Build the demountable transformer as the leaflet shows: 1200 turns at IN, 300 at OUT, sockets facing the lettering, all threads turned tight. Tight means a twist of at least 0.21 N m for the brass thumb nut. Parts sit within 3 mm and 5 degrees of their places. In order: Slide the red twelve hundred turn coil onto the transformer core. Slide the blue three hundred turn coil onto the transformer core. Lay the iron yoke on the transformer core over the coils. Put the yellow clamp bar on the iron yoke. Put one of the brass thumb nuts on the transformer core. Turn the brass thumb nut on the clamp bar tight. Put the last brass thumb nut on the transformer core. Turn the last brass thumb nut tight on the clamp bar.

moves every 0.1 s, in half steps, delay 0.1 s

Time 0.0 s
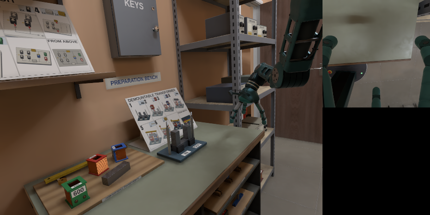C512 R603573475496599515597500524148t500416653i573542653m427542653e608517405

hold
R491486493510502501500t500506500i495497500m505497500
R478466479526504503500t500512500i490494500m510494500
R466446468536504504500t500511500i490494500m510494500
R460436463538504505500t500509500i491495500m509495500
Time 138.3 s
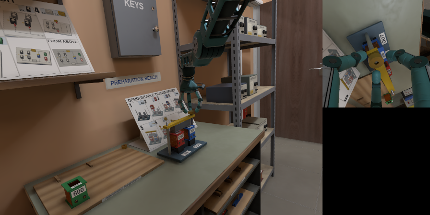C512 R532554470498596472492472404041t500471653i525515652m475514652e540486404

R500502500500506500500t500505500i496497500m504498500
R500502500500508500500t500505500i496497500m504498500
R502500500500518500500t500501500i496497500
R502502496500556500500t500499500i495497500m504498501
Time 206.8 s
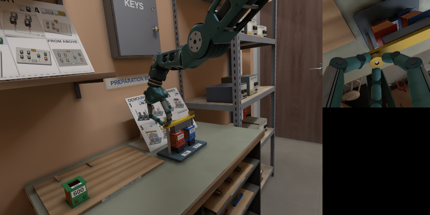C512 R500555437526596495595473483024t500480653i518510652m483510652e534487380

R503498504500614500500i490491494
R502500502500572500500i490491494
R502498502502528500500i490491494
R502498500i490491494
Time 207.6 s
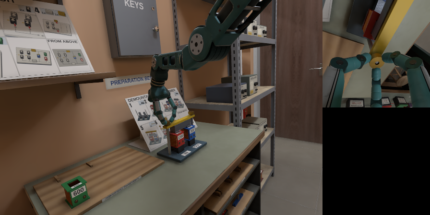C512 R500555437517597481564475428024t500480653i518511652m483510652e534489378

R502496500500488498500t500499500i501501500m499501500
R500496498500478498500t500498500i502501500m499501500
R500500496498442500500t500498500i502501500m499501500
R501500494498402500500t500493499i505503500m496502499
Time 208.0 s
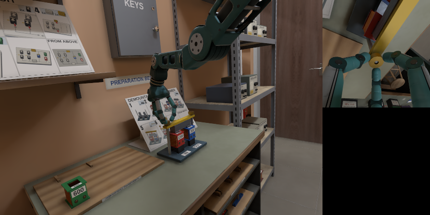C512 R500554437520597483573474437029t500478653i520511652m480511653e534488378

R499500494500382500500t500493499i506503500m494503499
R497500494500378502500i504502500m495503500
R499500496498378502500
R502500498500376500500
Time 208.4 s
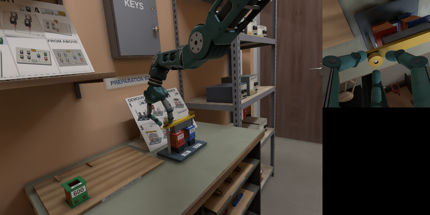C512 R500554437526597504596474513041t500471652i525514652m475514652e534487379

R502500498500376500500
R502500496498378500500
R502498498498378500500
R504498499500378500500
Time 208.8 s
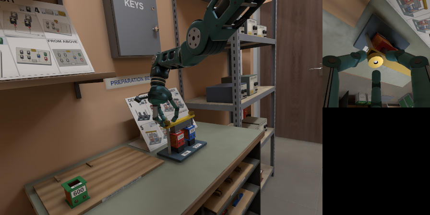C512 R500554437513597522550474583042t500470652i525514652m475515653e533484381

R504500499500378500500
R504500499500378500500
R502500500500378500500
R502500500500378498500
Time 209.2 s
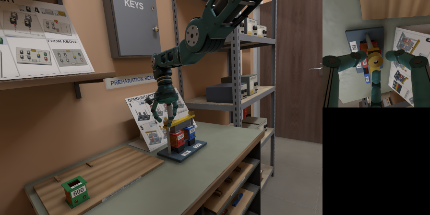C512 R500554437491596525467474591042t500470652i525514652m475515653e532482382

R502498502500378498500
R502500502500378500500
R500500502500378500500
R500500504500378498500
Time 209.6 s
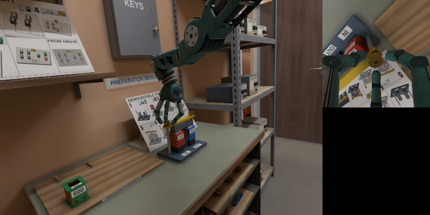C512 R500554437475596508409473532042t500470652i525514652m475515653e532483381

R500500504500378498500
R498500502500376500500
R498500502502376500500
R498500502502378500500
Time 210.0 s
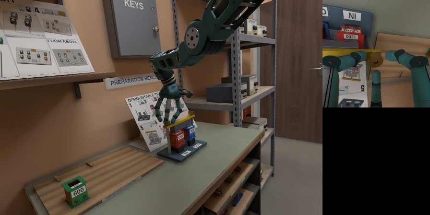C512 R500554437478596485418473449042t500470652i525514652m475515653e532484380

R496500501502380500500
R496502501500378500500
R496500500500378500500
R498500502502386500500
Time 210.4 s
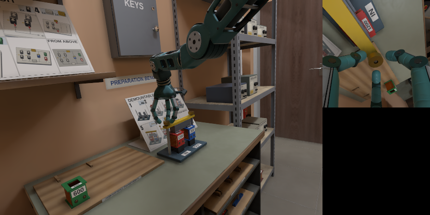C512 R500554437497596473488473404042t500470652i525514652m475515653e533487379

R498500502502428502500
R500500500500472502500
hold
hold
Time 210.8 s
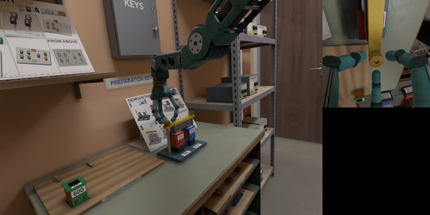C512 R500554437508597475530474408042t500470652i525514652m475515653e533488378

R502500500
hold
hold
R502500498
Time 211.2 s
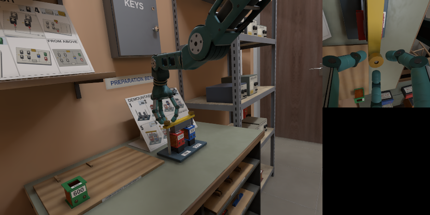C512 R500554437508597475530474408042t500470652i525514652m475515653e534488378

hold
hold
hold
R500500502500502500500t500503500i498499500m503499500
R500500502500504500500t500505500i496498500m504497500
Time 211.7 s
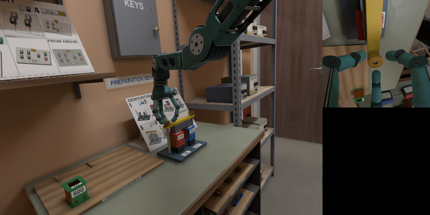C512 R500554437508597475530474408042t500470652i525514652m475515653e534489378

R500500500500506500500
R500502498500506500500t500505500i496498500m505497500
R500502498500508500500t500505500i496498500m505497500
R500502500500516500500t500505500i496498500
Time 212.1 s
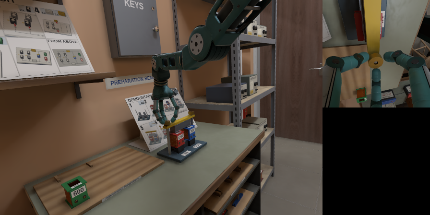C512 R500554437507596475526474407032t500476652i521512652m479512653e534488378

R502500500500556498500t500502500i496498500m505497500
R504500499500596498500t500499500i496498500m501500500
R504502499500618500500t500504498i496498498m505497497
R504502499500622500500t500509497i493496496m509495495
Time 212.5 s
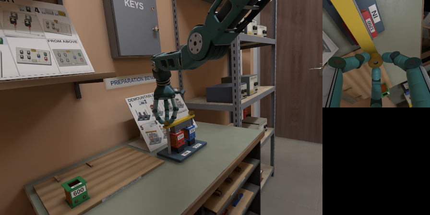C512 R500555437497596474490474404027t500477653i518511653m482511653e533488378

R504500499500624500500t500512495i490494494m513492493
R502500498500622498500
R502500498498622498500
R502498496498622500500t500510496
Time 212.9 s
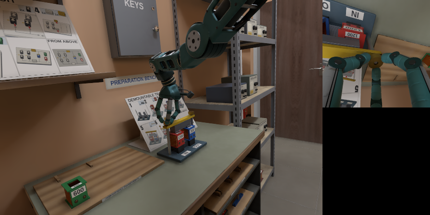C512 R500555437477597489414474457024t500479652i517510652m482510652e532486379

R500498496500624500500i490494495m512492494
R500500496500622500500
R500498496498622500500
R499498496498622502500
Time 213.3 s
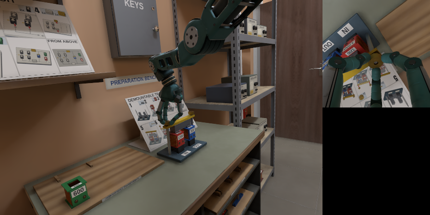C512 R500555437477597512412474540024t500479652i517510652m482510652e531483381

R498500498498624502500
R498498498500624502500
R496498498500622502500
R496500500500622502500m511492494
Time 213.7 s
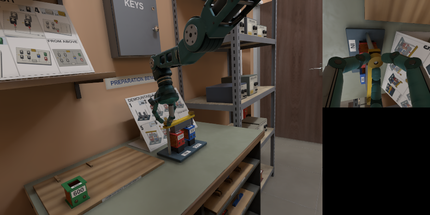C512 R500555437494596526476474593024t500479652i517510652m483510652e531482382

R496498501500624502500m511492494
R496498501500624502500m511492494
R498498502501624504500m511492494
R498498504501624504500i490493495m511492494
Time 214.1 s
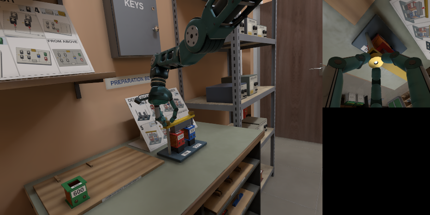C512 R500555437517596521557473578024t500479652i517510652m483510652e532482382

R498498504502624502500i491493495m511492494
R500498504502624502500i491493495m511492494
R500498504502624502500i491493495m510492494
R500498504502624502500i491493495m510492494
